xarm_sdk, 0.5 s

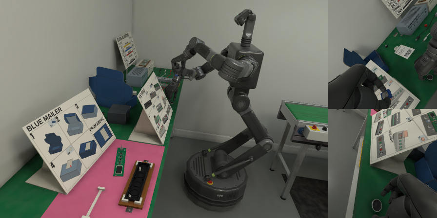R 441 44 28, 0 0 -100, 50 87 0, 27, tips 15 17 124, 15 76 125, 6 43 74, -10 40 66, -21 39 60. L 425 201 284, 0 0 -100, -92 40 0, 4, tips 16 -34 124, 16 -61 125, 7 -45 63, -10 -43 56, -22 -42 51. Base. Camera 434 1623 726, 3 -90 -44, -99 -8 8
right.set_servo_cartesian([441.2, 43.6, 28.3, -179.8, -0.1, 150.1])
right.set_gripper_position(241)
right.move_thumb(15.0, 17.4, 124.4)
right.move_index(14.7, 75.9, 125.1)
right.move_middle(6.3, 43.4, 73.9)
right.move_ring(-10.0, 40.4, 65.8)
right.move_little(-21.5, 39.2, 59.7)
left.set_servo_cartesian([424.8, 201.3, 284.0, 179.9, -0.2, -113.5])
left.set_gripper_position(37)
left.move_thumb(16.1, -33.8, 124.3)
left.move_index(16.3, -61.2, 125.2)
left.move_middle(6.9, -44.8, 63.2)
left.move_ring(-9.9, -43.1, 55.7)
left.move_little(-21.7, -41.7, 51.2)
base.move(0.0, 0.0, 0.0)

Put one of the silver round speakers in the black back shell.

right.set_servo_cartesian([439.3, 44.6, 12.2, -179.8, 0.0, 150.1])
right.set_gripper_position(244)
right.move_thumb(15.1, 17.2, 124.4)
right.move_index(14.6, 75.8, 125.1)
right.move_middle(6.3, 44.1, 74.4)
right.move_ring(-10.1, 39.7, 65.8)
right.move_little(-21.0, 38.5, 59.3)
left.set_servo_cartesian([424.4, 201.3, 284.2, 180.0, -0.2, -113.5])
left.set_gripper_position(0)
left.move_thumb(17.1, -48.8, 119.3)
left.move_index(18.3, -44.2, 119.2)
left.move_ring(-10.0, -43.3, 55.3)
left.move_little(-21.4, -41.7, 51.3)
base.move(0.0, -0.1, 0.0)
